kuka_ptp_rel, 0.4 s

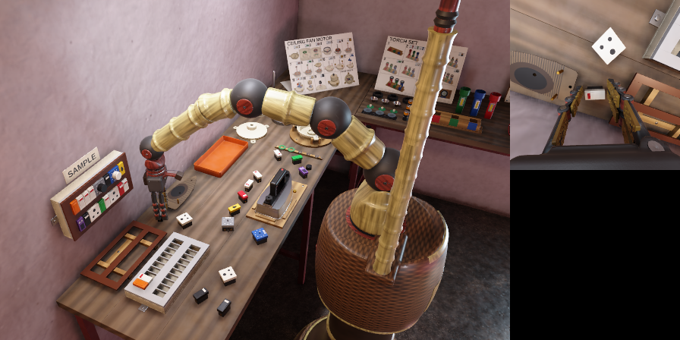R joints -9 51 22 57 0 50 -14, 774 119 47, 1 0 -100, -40 92 -1, 52. Torso joints 262. Base. Camera -47 1026 1122, 35 -72 -61, -90 -44 0

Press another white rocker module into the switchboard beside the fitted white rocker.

PTP_REL {A1 0.00, A2 0.23, A3 0.00, A4 -0.15, A5 0.00, A6 -0.06, A7 0.00}
GRIP(32.8)
